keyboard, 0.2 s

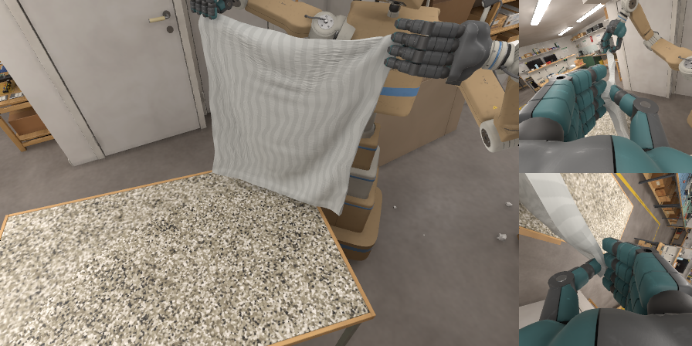R -165 326 960, -47 74 -48, -53 -67 -51, 0, tips 0 -20 180, 43 5 184, 14 5 184, -14 5 184, -43 5 184. L 330 336 718, -92 2 39, 38 27 88, 0, tips 0 16 181, 43 -8 184, 14 -8 184, -14 -8 184, -43 -8 184. Camera 1049, -2 74 68, 100 3 0

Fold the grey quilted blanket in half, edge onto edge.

R> s1 L> a1 s1
